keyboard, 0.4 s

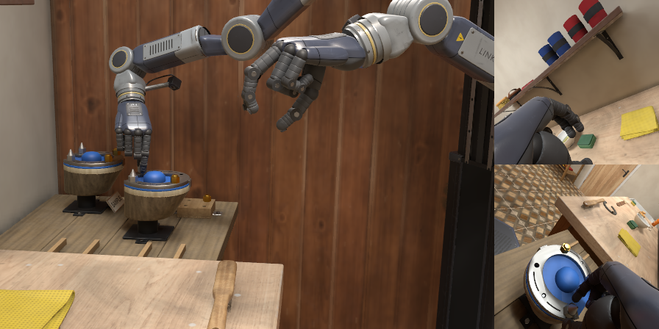R -225 356 1493, 0 100 0, 25 0 -97, 13, tips 15 27 125, 15 67 126, 6 44 74, -10 40 66, -22 39 59. L 31 141 899, -48 87 -13, 82 50 29, 36, tips 15 -21 125, 24 -72 125, 6 -72 125, -10 -40 66, -21 -39 59. Base. Camera 501, 0 23 97, 100 -2 0

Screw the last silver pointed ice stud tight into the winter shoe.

R> d1 e1 x7 thumb 0 6 0 index 0 -6 0 L> x1
